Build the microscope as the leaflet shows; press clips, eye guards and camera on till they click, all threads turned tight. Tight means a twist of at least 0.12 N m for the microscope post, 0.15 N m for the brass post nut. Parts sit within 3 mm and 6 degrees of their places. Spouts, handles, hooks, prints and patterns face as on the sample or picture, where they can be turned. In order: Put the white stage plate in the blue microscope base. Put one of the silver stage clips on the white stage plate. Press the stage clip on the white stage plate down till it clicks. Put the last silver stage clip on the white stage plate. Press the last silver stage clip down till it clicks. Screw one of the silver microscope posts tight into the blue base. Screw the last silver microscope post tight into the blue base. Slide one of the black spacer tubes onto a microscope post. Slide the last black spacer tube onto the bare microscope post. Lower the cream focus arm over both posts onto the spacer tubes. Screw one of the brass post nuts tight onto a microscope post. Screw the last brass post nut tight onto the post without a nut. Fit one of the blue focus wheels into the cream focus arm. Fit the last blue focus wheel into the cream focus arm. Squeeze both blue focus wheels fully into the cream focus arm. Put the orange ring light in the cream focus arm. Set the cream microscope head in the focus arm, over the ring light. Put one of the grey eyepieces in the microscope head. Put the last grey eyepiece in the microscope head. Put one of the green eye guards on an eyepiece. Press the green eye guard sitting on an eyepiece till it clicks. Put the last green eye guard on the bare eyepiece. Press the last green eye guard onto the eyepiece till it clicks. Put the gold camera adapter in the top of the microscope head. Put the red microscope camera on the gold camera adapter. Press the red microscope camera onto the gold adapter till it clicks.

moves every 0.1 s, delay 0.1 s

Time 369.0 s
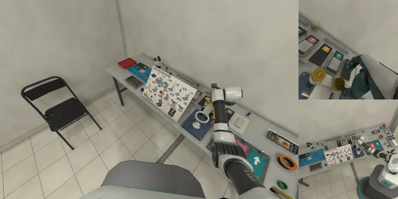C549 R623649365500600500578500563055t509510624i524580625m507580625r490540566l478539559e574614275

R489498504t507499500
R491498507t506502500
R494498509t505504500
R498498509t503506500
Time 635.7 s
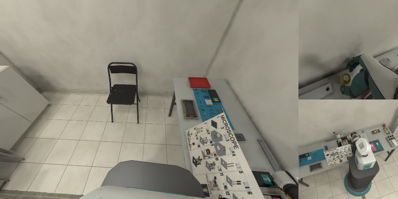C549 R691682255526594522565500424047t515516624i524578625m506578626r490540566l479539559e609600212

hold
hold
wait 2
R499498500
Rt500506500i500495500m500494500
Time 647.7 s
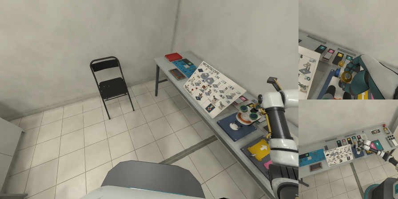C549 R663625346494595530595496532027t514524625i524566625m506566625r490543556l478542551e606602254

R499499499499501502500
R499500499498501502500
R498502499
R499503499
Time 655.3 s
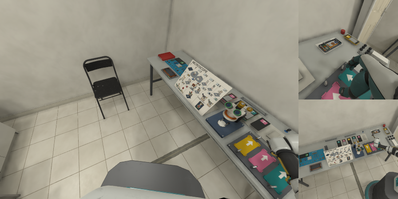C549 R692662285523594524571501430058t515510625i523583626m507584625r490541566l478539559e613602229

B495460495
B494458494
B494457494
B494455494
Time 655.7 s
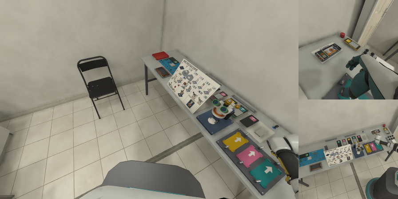C549 R692662285523594524571501430058t515510625i523583626m507584625r490541566l478539559e613602229

B494454494
B494453494
B494453494
B494453494
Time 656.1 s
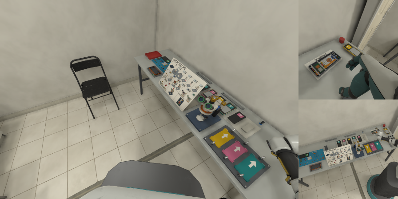C549 R692662285523594525571501430058t515510625i523583626m507584625r490541566l478539559e613602229

B493453494
B493452494
B493453494
B494454494
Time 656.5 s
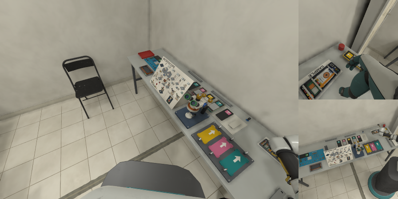C549 R692662285523594524571501430058t515510625i523583626m507584625r490541566l478539559e613601229

B494456494
B494457494
B495459495
B495460495
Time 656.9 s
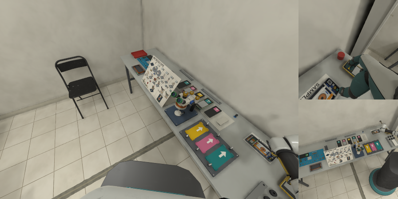C549 R692662285523594524571501430058t515510625i523583626m507584625r490541566l478539559e613601229

B495463495
B495465495
B496468496
B496470496
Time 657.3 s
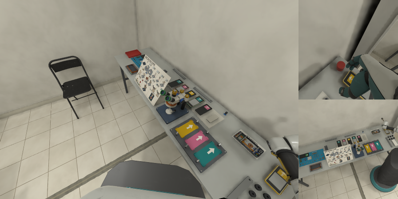C549 R692662285523594524571501430058t515510625i523583626m507584625r490541566l478539559e612601229

B496473497
B497476497
B498480497
B498483498
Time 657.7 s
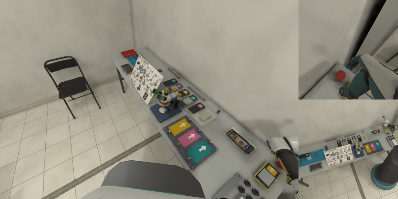C549 R692662285523594525571501430058t515510625i523583626m507584625r490541566l478539559e611601229

B498487499
B498490499
B499493499
hold
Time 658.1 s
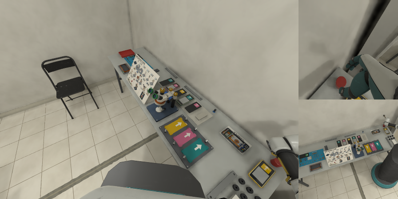C549 R692662285523594524571501430058t515510625i523583626m507584625r490541566l478539559e611601229

hold
hold
hold
hold
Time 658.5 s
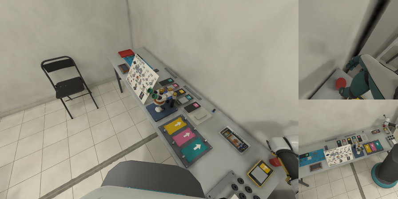C549 R692662285523594524571501430058t515510625i523583626m507584625r490541566l478539559e611601229

hold
R500499497
R501498495
hold
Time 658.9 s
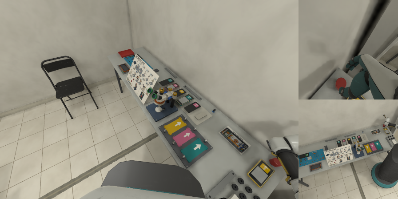C549 R692662285523594524571501430058t515510625i523583626m507584625r490541566l478539559e611601229

R499497498
hold
hold
R499498500
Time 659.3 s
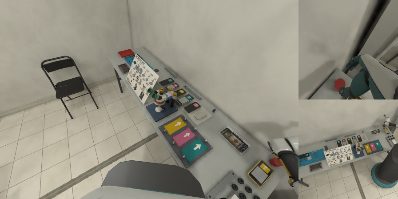C549 R693662284523594524571501430058t515510625i523583626m507584625r490541566l478539559e611601228

R499501500
R499507500e499510503
R499516500e499519503
R499525500e499527503
R499527500e499528503
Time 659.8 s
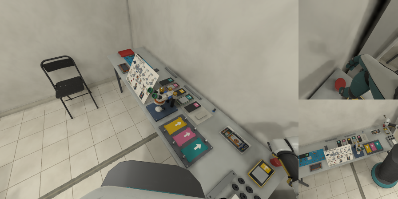C549 R693663283523594524571501430058t515510625i523583626m507584625r490541566l478539559e611603229

R499524500e500526503
R498518500e502521500
R498509500e505514498
R499501500
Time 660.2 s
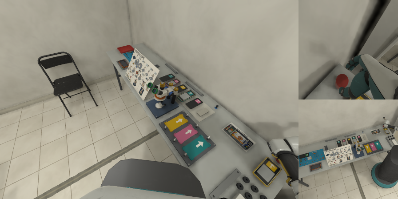C550 R692663282523594524571501430058t515510625i523583626m507584625r490541566l478539559e611601227

hold
hold
hold
hold
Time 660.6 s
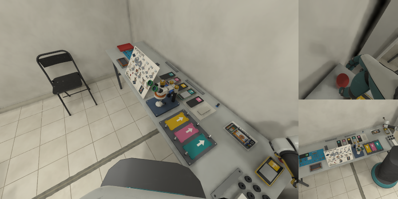C550 R693661282523594524571501430058t515510625i523583626m507584625r490541566l478539559e612599226

R500507502
R501515504500500499500
R500521504
R499519503
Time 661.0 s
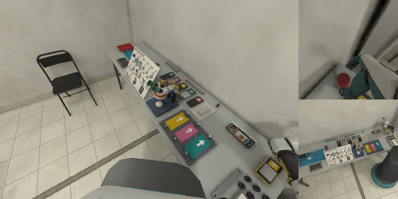C550 R693665283524594525571500430058t515510625i523583626m507584625r490541566l478539559e609604231

R499517501
R499515500
R498509499
hold
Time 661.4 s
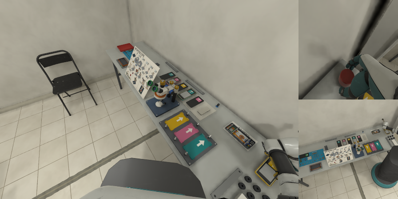C550 R693672283524594524571500430058t515510625i523583626m507584625r490541566l478539559e606607235

hold
hold
Rt500505500i500496500m500495500
hold
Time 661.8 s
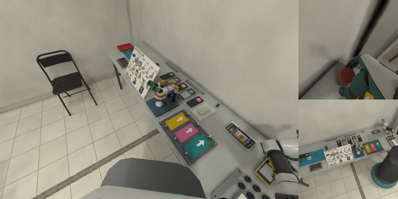C550 R693673283524594524571500430057t515511625i523583626m507583626r490541566l478539559e606607235

Ri500496500m500495500
Rt500504500i500495500m500495500
Ri500495500m500495500
Rt500504500i500494500m500495500
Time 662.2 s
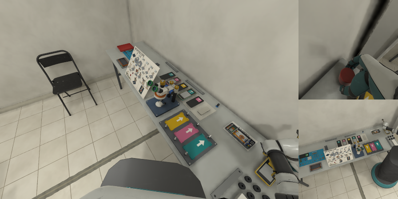C550 R693673283524594524571500430045t515516625i523577626m507576626r490541566l478539559e606607235

Rt500505500i500494500m500494500
R499498500t500501500i500494500m500494500
Rt500504499i500498499m500498499
Rt500509498i500497499m500498498r500500497l501500498
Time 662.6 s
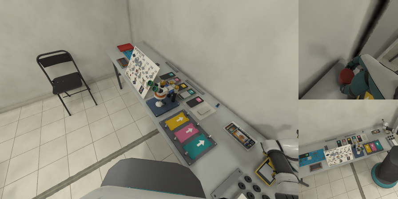C550 R693673283524594525571500430041t515516625i524572626m507572626r490541566l478539559e606607235

Rt501512498
Ri499495499m500496499l501501497
Rm500495499r500500497
Rl500500498
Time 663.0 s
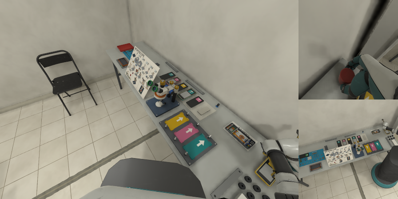C550 R693673283524594524571500430040t515519624i524574625m507574625r490541563l479540557e605607235

Rr500500497l500500498
hold
Rr500500497l500501498
hold
R499497500
Rr500501498l500501498
hold
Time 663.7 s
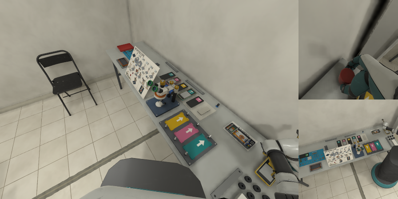C550 R693673284524594524571500430040t515518624i523573625m507574625r490540558l479541553e605607235

hold
R499492500r499501499l500500499
R499484500
R498472500
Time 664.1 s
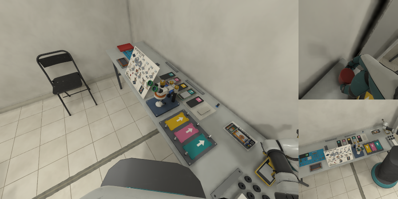C550 R693672284524594524571500429040t515518624i523573625m507574625r490542556l478542551e606606234

R495463503500499500500
R487460515500495500500
R477464528500492500500
R470468538500489500500
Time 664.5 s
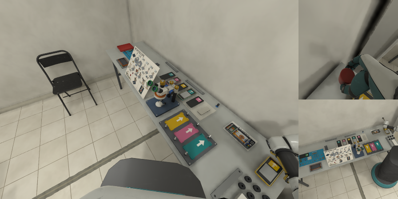C550 R691659287524594526573500432040t515518624i523573625m507574625r490542556l478542551e611600228

R467471541500488500500
R467473543500488500500
R466474543499488500500
R467473543499487500500
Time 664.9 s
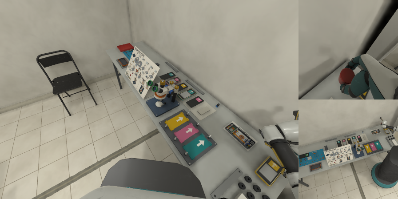C550 R680650301520594528582500442040t515518624i523573625m507574625r490542556l478542551e610602230

R466473543500487500500
R467474542500487500500
R466474543500488500500
R467473543500488500500
